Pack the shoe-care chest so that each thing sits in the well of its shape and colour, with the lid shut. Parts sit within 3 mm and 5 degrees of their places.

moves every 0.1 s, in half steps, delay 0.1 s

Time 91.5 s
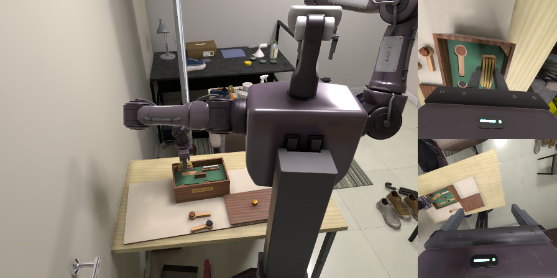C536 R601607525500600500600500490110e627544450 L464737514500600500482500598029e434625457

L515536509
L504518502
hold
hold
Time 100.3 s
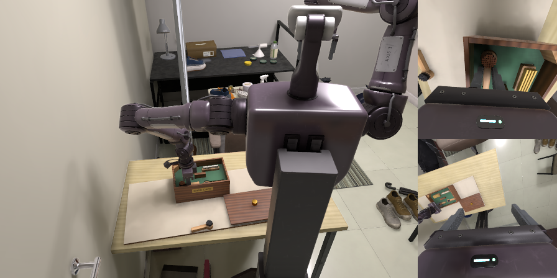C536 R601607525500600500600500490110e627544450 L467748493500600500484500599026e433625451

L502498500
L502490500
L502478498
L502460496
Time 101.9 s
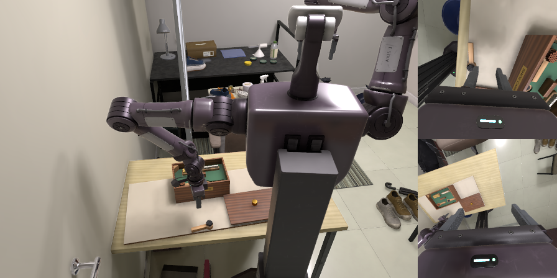C536 R601607525500600500600500490110e627545451 L480741455499600500474500597040e430613439

L521552439500496500500
L516536459
L509518478
L503506490
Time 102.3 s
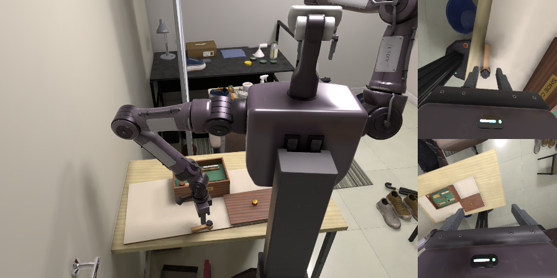C536 R601607525500600500600500490110e627545451 L484751444500600500472500596040e431623443

hold
hold
L502508500
L502522502e505518518
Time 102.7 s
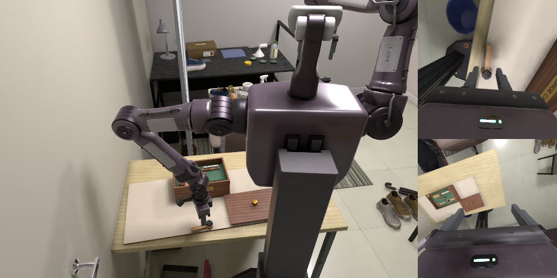C536 R601607525500600500600500490110e627545451 L484751444500600500472500596040e431623443

L502540500e509532526
L500552500502500500483e515546521
L502544496
L502528498
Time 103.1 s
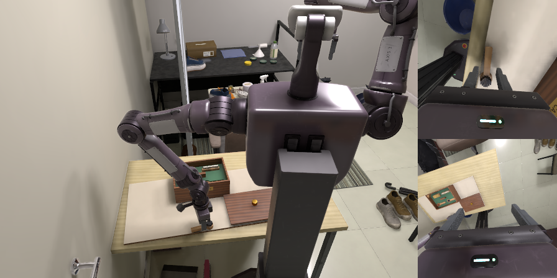C536 R601607525500600500600500490110e627544451 L484761444500600500472500596040e433630447

L502512498
hold
hold
L500498498500500500477
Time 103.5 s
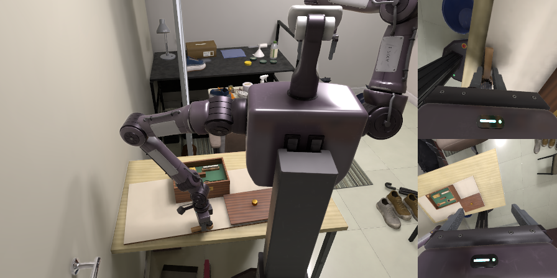C536 R601607525500600500600500490110e627544451 L484764444500600500472500596023e434634448

hold
hold
hold
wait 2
L502490500500498500500
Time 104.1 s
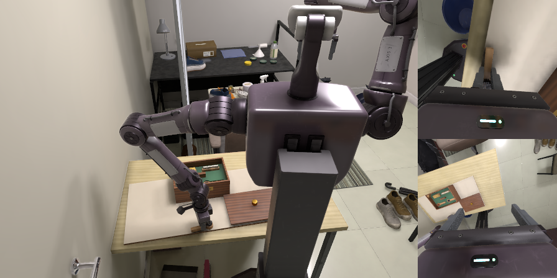C536 R601607525500600500600500490110e627544451 L484764444500600500472500596015e434633448

L504476502500494500500
L505452510500480502500
L507428520500466502500
L510416530500450500500
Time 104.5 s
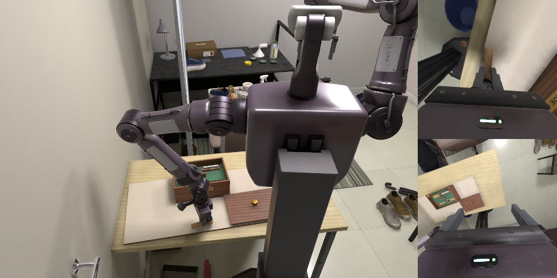C536 R601607525500600500600500490110e627544451 L484756446500600500461500592015e433629446

L510414536500440500500
L510418540500436500500
L510428540500432500500
L512454539500432500500
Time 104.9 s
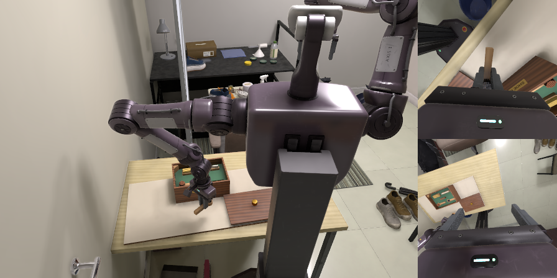C536 R601607525500600500600500490110e627544451 L486737454500600500425500566015e430617441

L512480539500434500500
L512494539500434500500
L510498540500432500500
L510498540500432500500
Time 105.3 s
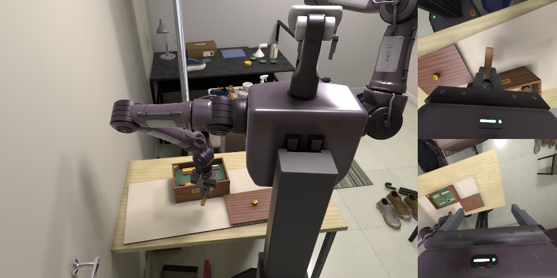C536 R601607525500600500600500490110e627544451 L488733463500600500402500520015e430617443

L512498539500432500500
L512498539500432502500
L512498539500434502500
L510500538502434500500
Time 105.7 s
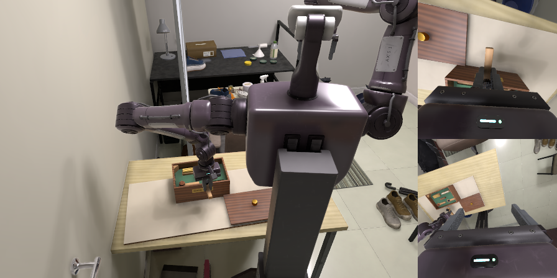C536 R601607525500600500600500490110e627544451 L490733473500600500405500469015e432622448

L510500538502432500500
L510498540500432500500e512516531
L512498539500434500500
L512498539500434500500
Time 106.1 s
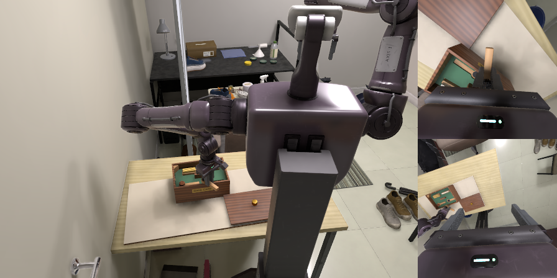C536 R601607525500600500600500490110e627544450 L492733482500600500433500426015e433626453

L512498537500432500500
L512498539500432500500
L510500540500434500500
L510504536500440502500
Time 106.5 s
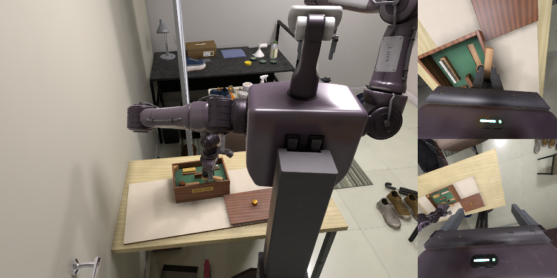C536 R601607525500600500600500490110e627545450 L495733491500600500478500402015e436630459

L510512530502446502500
L507534520502462500500
L505550510500478500500
L502540502
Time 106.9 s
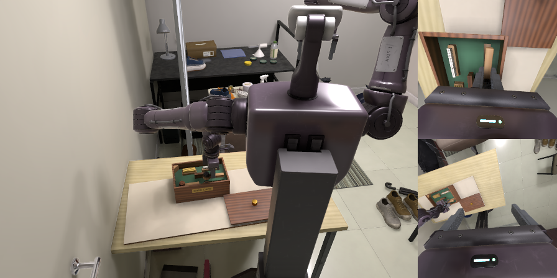C536 R601607525500600500600500490110e627544450 L496739497499600500513500401015e439634463

L502524498
L502510498502500500500
hold
hold
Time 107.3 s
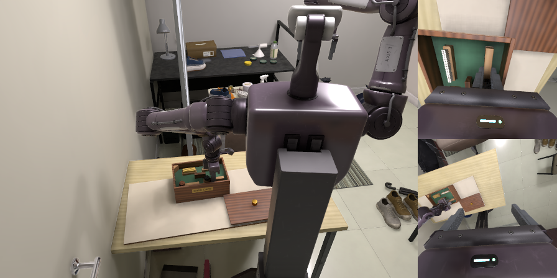C536 R601607525500600500600500490110e627544450 L496744498499600500516500401015e441637464

hold
L500500498
L500506500
L502512498
L502516498
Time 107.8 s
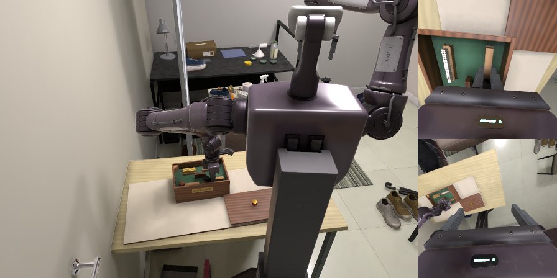C536 R601607525500600500600500490110e627544450 L496745498499600500516500401015e441638464

L502514498
L502508498
hold
hold
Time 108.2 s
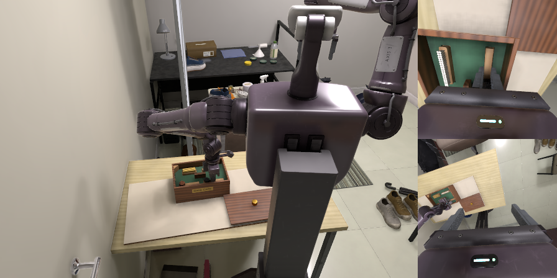C536 R601607525500600500600500490110e627544450 L496748498499600500515500401015e442639464

hold
L502500498500500500512
hold
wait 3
L502498498
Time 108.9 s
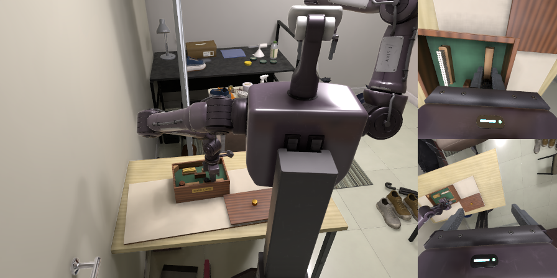C536 R601607525500600500600500490110e627545450 L496748498500600500516500401026e442639464

L502492498
L502484498
L502470498
L502450498
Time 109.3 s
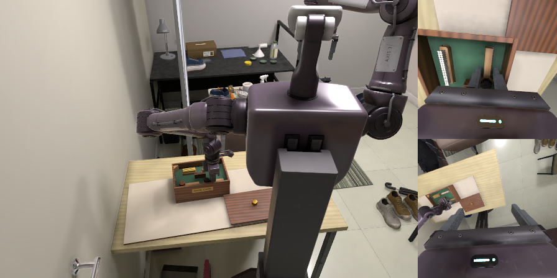C536 R601607525500600500600500490110e627544450 L496746498500600500515500401027e441638464

L510446493e494476504
L523458487
L543474476498500500523
L568488464
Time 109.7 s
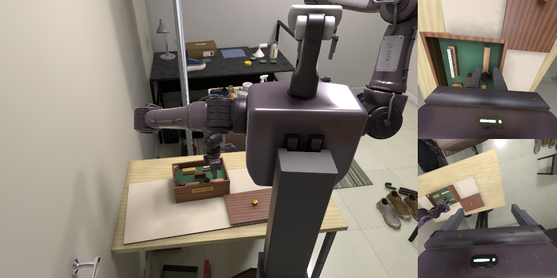C536 R601607525500600500600500490110e627544450 L498736497500600501516501401027e440634464

L584496458500500500500
L588500453
L588502453
L588508453e563548547
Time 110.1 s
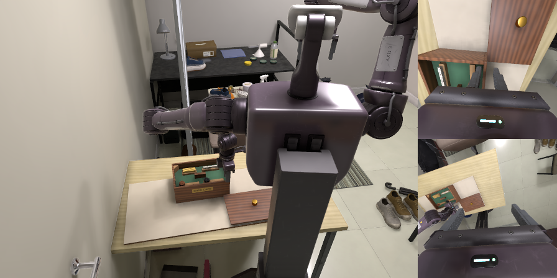C536 R601607525500600500600500490110e627544451 L515735488500600500516500401034e447642471

L584522454e571538552
L578538458e574540542
L572550462e569546522
L564558465
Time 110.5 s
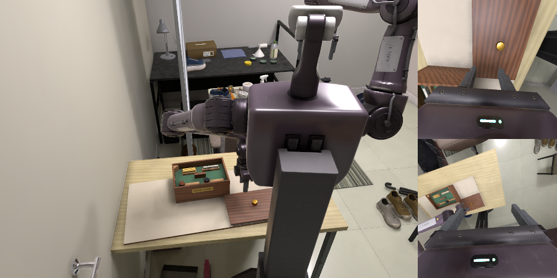C536 R601607525500600500600500490110e627544450 L533740479500600500516500401050e462652481

L549548473
L527528483
L512510491
L502502498
